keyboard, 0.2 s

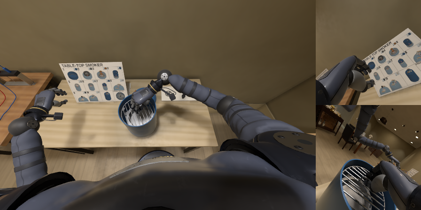R -106 500 253, -34 91 -22, -76 -41 -50, 0, tips 15 44 123, 21 52 125, 4 47 124, -12 46 121, -27 49 110. L -511 477 322, -10 82 57, 14 58 -80, 23, tips 15 -28 124, 21 -66 126, 4 -66 125, -12 -67 121, -27 -68 109. Base. Head -10 60. Camera 738, 0 87 50, 100 0 0

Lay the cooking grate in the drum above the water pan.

R> f7 thumb -1 -6 2 index 1 6 2 middle 0 1 1
